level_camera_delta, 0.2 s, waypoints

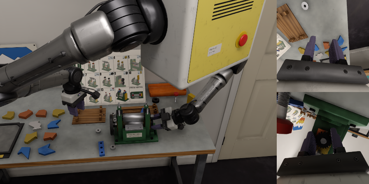R 71 763 837, -87 46 19, 8 50 -86, 37. L -266 641 788, 0 100 0, -43 0 -90, 35. Base. Camera 830, 0 57 82, 100 1 0

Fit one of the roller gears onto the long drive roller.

R500500499500501500514 L501500500500500500500 B500501500
